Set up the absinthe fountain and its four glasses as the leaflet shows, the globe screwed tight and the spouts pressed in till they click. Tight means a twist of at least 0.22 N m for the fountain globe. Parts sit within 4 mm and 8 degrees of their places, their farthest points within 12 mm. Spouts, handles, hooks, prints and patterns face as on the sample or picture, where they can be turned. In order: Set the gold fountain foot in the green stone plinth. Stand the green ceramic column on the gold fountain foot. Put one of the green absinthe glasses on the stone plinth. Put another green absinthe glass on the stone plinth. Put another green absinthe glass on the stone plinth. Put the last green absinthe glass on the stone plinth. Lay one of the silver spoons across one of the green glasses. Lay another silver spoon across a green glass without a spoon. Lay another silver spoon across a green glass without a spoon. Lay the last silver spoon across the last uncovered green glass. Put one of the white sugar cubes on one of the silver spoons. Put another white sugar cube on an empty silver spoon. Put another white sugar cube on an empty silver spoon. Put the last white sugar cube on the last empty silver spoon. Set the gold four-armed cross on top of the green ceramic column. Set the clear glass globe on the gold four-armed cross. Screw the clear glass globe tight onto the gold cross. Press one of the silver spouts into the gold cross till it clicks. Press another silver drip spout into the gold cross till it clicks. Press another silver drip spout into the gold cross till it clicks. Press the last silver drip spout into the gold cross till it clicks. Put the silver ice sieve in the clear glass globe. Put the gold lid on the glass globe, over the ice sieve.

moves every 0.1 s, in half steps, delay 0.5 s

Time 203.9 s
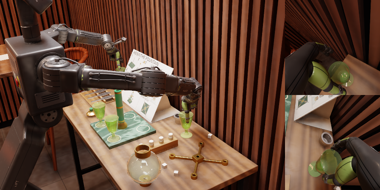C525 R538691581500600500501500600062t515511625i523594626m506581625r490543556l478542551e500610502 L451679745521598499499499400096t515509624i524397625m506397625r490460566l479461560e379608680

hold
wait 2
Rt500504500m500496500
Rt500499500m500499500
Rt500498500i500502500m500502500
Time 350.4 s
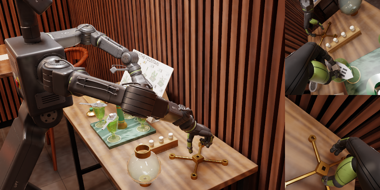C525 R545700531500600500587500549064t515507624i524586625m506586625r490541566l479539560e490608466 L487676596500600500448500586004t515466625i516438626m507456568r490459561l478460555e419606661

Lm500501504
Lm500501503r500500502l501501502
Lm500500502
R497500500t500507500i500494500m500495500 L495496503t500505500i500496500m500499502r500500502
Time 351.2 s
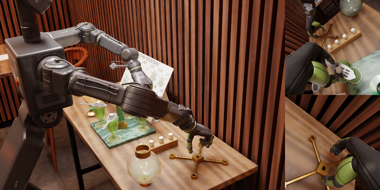C525 R545700531500600500587500549064t515507624i524586625m506586625r490541566l479539560e490608466 L487672596500600500448500585015t515474625i515432626m507457573r490459564l479461559e419604662

R496534502t500504500i500495500m500495500 L416476584
R499522502t500504500i500496500m500495500 L411476587500502500500
R497512500t500504500i500496500m500495500 L404480582
Rt500504500i500496500m500495500 L401480574e384494532
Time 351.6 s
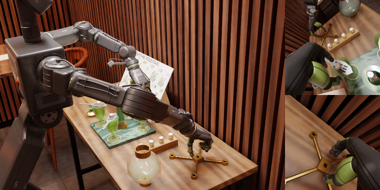C525 R544706529500600500587500550051t515514624i524579625m506580625r490541566l479539560e490611466 L481668602500600500448500586029t515483625i515423626m507456574r490460566l479461560e412602667

Rt500504500i500496500m500495500 L397478569499502502500e381494522
Ri500496500m500501500 L394478566e375498511
Rt500504500i500496500m500502500 L390480562502502501500e373500500
Rt500502500i500499500m500498499 L388482558502502501500e372500489
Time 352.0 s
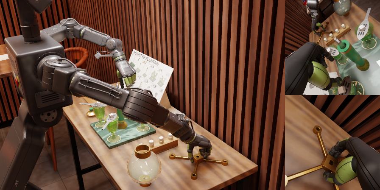C525 R544712530500600500587500550040t515519624i523574625m506574625r490541566l479539560e490614469 L463664620501600500449500586030t515484625i515422626m507456574r490460566l479461560e388601678

Rt501508498i500497499m500493498r500500498l500500498 L390488552
Ri499496499r500500497 L398496546
Rt501510498i499495499l501500497 L420508535500502503500
Ri499494499r500500497 L446518525
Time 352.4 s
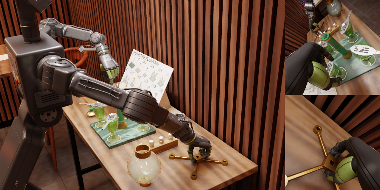C525 R544712530500600500587500550035t515522624i524570625m506573625r490541566l479539560e490614469 L440660634501600500449500586030t515484625i515422626m507456574r490460566l479461560e360600680

Rt501511498m499495499r500500497l501501497 L473514514
Ri500494499
Rr500500497l500500498 L498498499500500500500
Rm500495499l500500498
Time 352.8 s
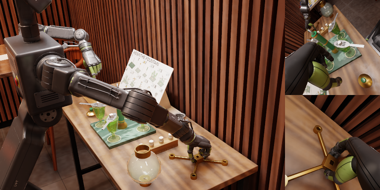C525 R544712529500600500587500550033t515523624i523570625m507570625r490541563l479539557e490614469 L419659644501600500450500587030t515484625i515422626m507456574r490460566l479461560e337600675

Rr500501497l500500498
hold
R501498498l500501498
R503498497r499501498 L501500498
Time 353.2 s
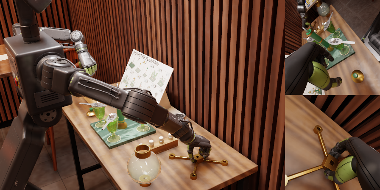C525 R544712530500600500587500550032t515523624i523570625m506570625r490541560l479540555e490614469 L416661646500600500451500587030t515484625i515422626m507456574r490460566l479461560e334601673

hold
hold
Rr500501499l500501499
hold
R496488499
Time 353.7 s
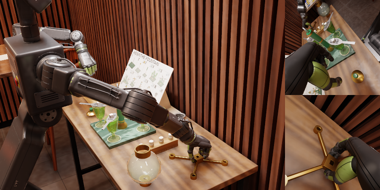C525 R544712529500600500587500550032t515523624i524570625m507570625r490541557l479540552e490614469 L416661646500600500450500587030t515484625i515422626m507456574r490460566l479461560e334601673

R492474504
R480456515t500512498i499494499
R464440525t500514497i499493498m499494498
R448426538t501516497i499492498m499493498 L496498499
R437420549t501516496i499491498e496474486
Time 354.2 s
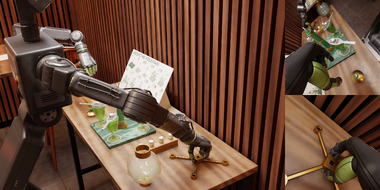C525 R544712529500600500587500550032t515523624i524570625m507570625r490543556l478542550e490614469 L416661646500600500450500587030t515484625i515422626m507456574r490460566l479461560e334601673

R429418555e501474496
R426420556e505476504
R423422556e508480512
R423424559e515478523
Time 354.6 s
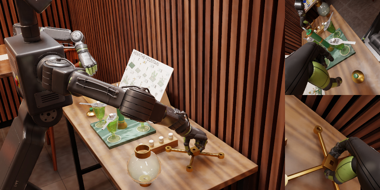C525 R538700534500600500587500549032t515523624i523570625m506570625r490543556l478542550e489610464 L416661646500600500450500587030t515484625i515422626m507456574r490460566l479461560e334601673

R422428560499498502500
R421428559
R419430561
R421432562
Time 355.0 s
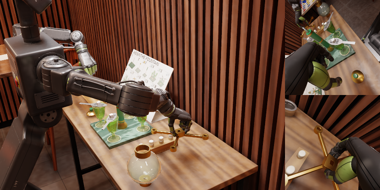C525 R522683547501600500587499549031t515523624i523570625m506570625r490543556l478542550e489605464 L416661646500600500450500587030t515484625i515422626m507456574r490460566l479461560e334601673

R420434564e530468584
R420438564e526464598
R420438566498502499500e524466607
R420440566e514466615
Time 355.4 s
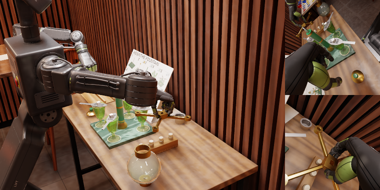C525 R506668560500600500587500550031t515523624i523570625m506570625r490543556l478542550e494601473 L416661646500600500450500587030t515484625i515422626m507456574r490460566l479461560e334601673

R419442568e505464617
R420448569e492464620
R422452570e482468620
R423458569e474474613
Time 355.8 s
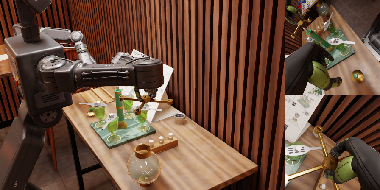C525 R489655575500600500587500549031t515523624i523570625m506570625r490543556l478542550e500594494 L416661646500600500450500587030t515484625i515422626m507456574r490460566l479461560e334601673

R433470559e471480595
R450488545e476492571
R470498527e482496544
R487500510
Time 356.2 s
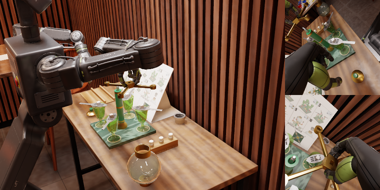C525 R472644591501600500587500549031t515523624i523570625m506570625r490543556l478542550e499587520 L416661646500600500450500587030t515484625i515422626m507456574r490460566l479461560e334601673

hold
hold
hold
R500496497
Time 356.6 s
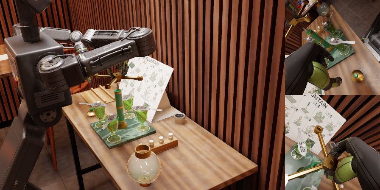C525 R461641602500600500587500549031t515523624i523570625m506570625r490543556l478542550e493584536 L416661646500600500450500587030t515484625i515422626m507456574r490460566l479461560e334601673

hold
hold
hold
R499496494
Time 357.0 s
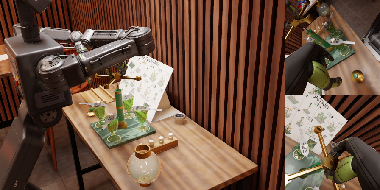C525 R460641602500600500587500549031t515523624i523570625m506570625r490543556l478542550e493584536 L416661646500600500451500587030t515484625i515422626m507456574r490460566l479461560e334601673

hold
hold
R500496497
hold
R500498497
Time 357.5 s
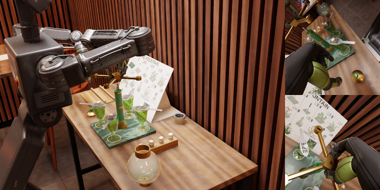C525 R460641602500600500587500549031t515523624i523570625m506570625r490543556l478542550e493584536 L416661646500600500450500587030t515484625i515422626m507456574r490460566l479461560e334601673

R498502499500500497500
R498506499500498497500
R498506499501498496500
R498508499501498496500
R496508499501496496500
R497508497
R498508499500498497500
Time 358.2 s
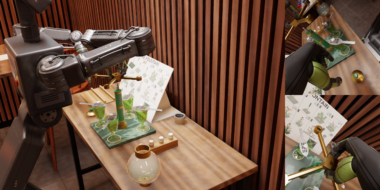C525 R460642602501600500587499550031t515524624i523570625m506570625r490543556l478542550e493584537 L416661646500600500450500587030t515484625i515422626m507456574r490460566l479461560e334601673

R498508499
R498508499
R500508497
R500508497
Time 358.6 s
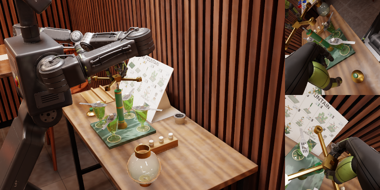C525 R460644602504600500586496551031t515523624i523570625m506570625r490543556l478542550e493585538 L416661646500600500450500587030t515484625i515422626m507456574r490460566l479461560e334601673

R498506496
R498506496
R500508497
R500508497
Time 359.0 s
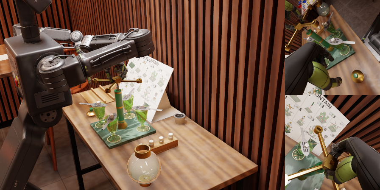C525 R460647602505600500586496552031t515523624i523570625m506570625r490543556l478542550e493587539 L416661646500600500450500587030t515484625i515422626m507456574r490460566l479461560e334601673

R500508497
R500508497
R500508497
R500508497
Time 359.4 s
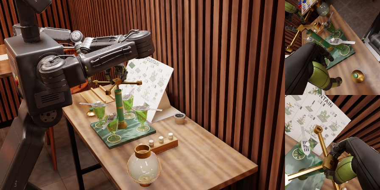C525 R460649602505600500586496552031t515523624i523570625m506570625r490543556l478542550e493588539 L416661646500600500450500587030t515484625i515422626m507456574r490460566l479461560e334601673

R498508496
R498508496
R500508497
R500508497
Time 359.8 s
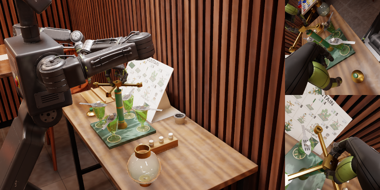C525 R460652602505600500586496552031t515523624i523570625m506570625r490543556l478542550e493590539 L416661646500600500450500587030t515484625i515422626m507456574r490460566l479461560e334601673

R500506497
R500506497
R500508497
R500508497
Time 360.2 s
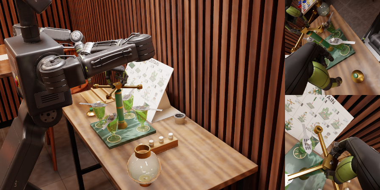C525 R460654602505600500586496552031t515524624i523570625m506570625r490543556l478542550e493591540 L416661646500600500450500587030t515484625i515422626m507456574r490460566l479461560e334601673

hold
R500496497t500515497
hold
R500498497
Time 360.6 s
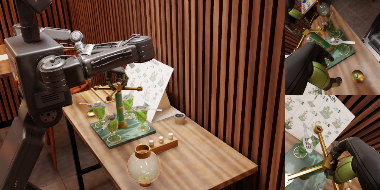C525 R460656602505600500586496552031t515524624i523570625m506570625r490543556l478542550e493593540 L416661646500600500450500587030t515484625i515422626m507456574r490460566l479461560e334601673

hold
hold
hold
Rt501513497i500492498m500494498
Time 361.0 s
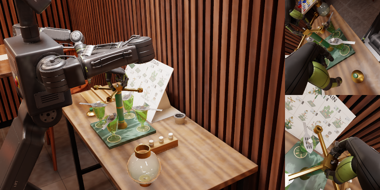C525 R460657602505600500586496552031t514524624i523570625m506570625r490543556l478542550e493593540 L416661646500600500450500587030t515484625i515422626m507456574r490460566l479461560e334601673

Rt500506499i500497499m500497499
Rt500499500i500501500m500501500
R498494496t500497500i500503500m500503500
R498474496t500495500i500505500m500505500
R502454494t500486500i500514500m500514500r500499504l500499503
R529452480501494498500t501476500i500525500m500524500
R557462462502486501500t501478500i500522500m500522500r500498507l501498506
